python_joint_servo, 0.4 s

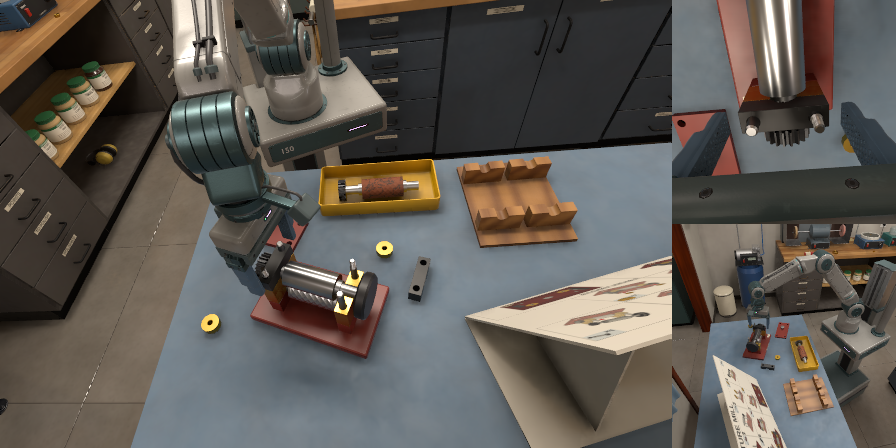R joints 23 35 11 79 -7 67 -61, 622 -163 117, 1 -1 -100, 76 -65 1, 90. Torso joints 459. Camera 947 -119 548, -62 11 -77, 32 94 -12
arm.servo_j([0.400, 0.607, 0.187, 1.371, -0.121, 1.166, -1.057])
arm.gripper.move(0.090)
torso.move(0.459)

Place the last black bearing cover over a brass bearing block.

arm.servo_j([0.301, 0.591, 0.200, 1.293, -0.123, 1.262, -0.957])
